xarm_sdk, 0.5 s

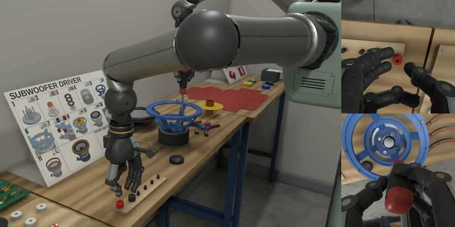R 505 -21 1112, -7 0 -100, -19 -98 1, 26, tips 0 -22 145, 23 2 141, 0 22 145, -23 4 144. L 431 465 922, -1 0 -100, 1 100 0, 18, tips 0 18 145, 23 -15 147, 0 -17 146, -23 20 108. Base. Camera -15 1076 1380, 43 -84 -32, -88 -47 3
right.set_servo_cartesian([504.8, -21.4, 1111.7, 179.3, 3.7, -11.2])
right.set_gripper_position(177)
right.move_thumb(0.0, -22.4, 144.8)
right.move_index(23.0, 2.4, 140.9)
right.move_middle(0.0, 21.5, 145.4)
right.move_ring(-23.0, 4.2, 143.9)
left.set_servo_cartesian([431.0, 465.4, 921.9, 179.8, -0.7, 179.3])
left.set_gripper_position(120)
left.move_thumb(0.0, 18.0, 145.2)
left.move_index(23.0, -14.8, 146.6)
left.move_middle(0.0, -17.4, 146.4)
left.move_ring(-23.0, 20.5, 108.2)
base.move(0.0, 0.0, 0.0)

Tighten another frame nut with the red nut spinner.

right.set_servo_cartesian([506.0, -24.4, 1108.7, 179.0, 3.7, -75.6])
right.set_gripper_position(76)
right.move_thumb(0.0, -13.3, 142.0)
right.move_index(23.0, 3.5, 141.4)
right.move_middle(0.0, 11.3, 142.3)
right.move_ring(-23.0, 1.3, 142.7)
left.set_servo_cartesian([431.3, 465.3, 922.0, 179.8, -0.7, 179.3])
left.set_gripper_position(119)
left.move_thumb(0.0, 18.1, 145.1)
left.move_index(23.0, -14.5, 146.5)
left.move_middle(0.0, -17.5, 146.3)
left.move_ring(-23.0, 20.3, 107.9)
base.move(0.1, -0.1, 0.0)
